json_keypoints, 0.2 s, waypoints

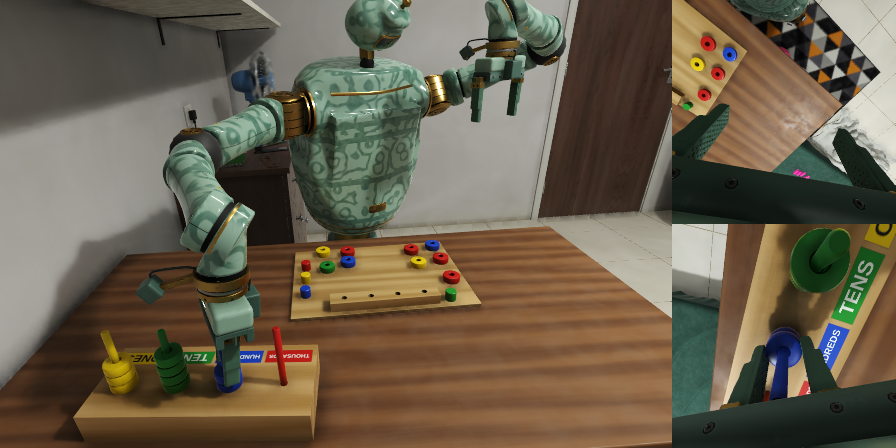R 566 -547 84, 1 -12 -99, -100 0 -1, 34. L 381 167 326, 0 0 -100, 0 100 0, 110. Camera 996 -588 477, -81 42 -42, 48 87 -5
{"right": {"points": [564.0, -532.0, 203.1, 593.0, -546.9, 84.5, 538.5, -546.9, 83.7]}, "left": {"points": [380.8, 166.7, 446.0, 381.1, 232.2, 326.3, 381.6, 102.2, 325.8]}}

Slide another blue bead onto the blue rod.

{"right": {"points": [564.8, -532.3, 202.9, 588.9, -547.2, 84.1, 544.3, -547.2, 83.5]}, "left": {"points": [380.9, 166.7, 446.0, 381.1, 232.2, 326.3, 381.9, 102.2, 325.8]}}
